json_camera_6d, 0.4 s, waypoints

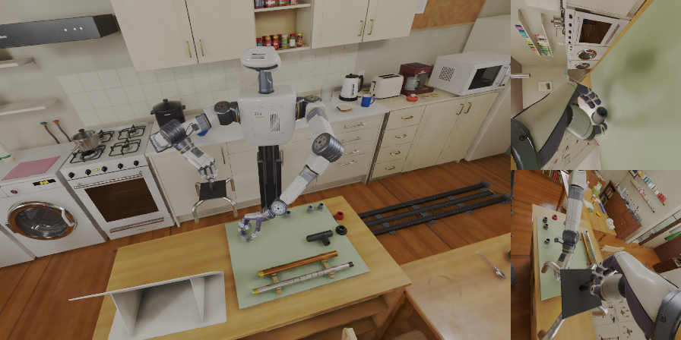R -184 28 928, 10 81 57, 89 19 -42, 10, tips 13 37 126, 22 62 127, 3 61 127, -10 40 66, -21 39 59. L -39 306 1092, -39 92 2, 77 33 -55, 39, tips 15 -20 124, 24 -74 126, 6 -74 125, -10 -40 66, -21 -39 59. Base. Camera 927, -8 -80 -59
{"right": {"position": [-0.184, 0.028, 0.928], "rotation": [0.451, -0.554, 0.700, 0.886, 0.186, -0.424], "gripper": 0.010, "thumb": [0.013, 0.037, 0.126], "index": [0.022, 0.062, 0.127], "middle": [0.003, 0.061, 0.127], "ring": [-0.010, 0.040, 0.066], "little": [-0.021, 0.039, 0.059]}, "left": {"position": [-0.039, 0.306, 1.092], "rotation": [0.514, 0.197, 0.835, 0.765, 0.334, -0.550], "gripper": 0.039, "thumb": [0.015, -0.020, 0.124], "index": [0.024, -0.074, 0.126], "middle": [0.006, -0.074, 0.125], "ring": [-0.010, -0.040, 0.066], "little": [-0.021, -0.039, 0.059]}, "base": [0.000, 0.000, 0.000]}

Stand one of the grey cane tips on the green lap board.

{"right": {"position": [-0.184, 0.026, 0.927], "rotation": [0.451, -0.553, 0.701, 0.886, 0.185, -0.424], "gripper": 0.000, "thumb": [0.013, 0.056, 0.119], "index": [0.021, 0.052, 0.123], "middle": [0.004, 0.051, 0.122], "ring": [-0.010, 0.041, 0.066], "little": [-0.021, 0.039, 0.059]}, "left": {"position": [-0.039, 0.307, 1.091], "rotation": [0.519, 0.199, 0.831, 0.760, 0.339, -0.555], "gripper": 0.005, "thumb": [0.015, -0.026, 0.124], "index": [0.024, -0.063, 0.125], "middle": [0.006, -0.061, 0.125], "ring": [-0.010, -0.040, 0.066], "little": [-0.021, -0.039, 0.060]}, "base": [0.000, 0.000, 0.000]}
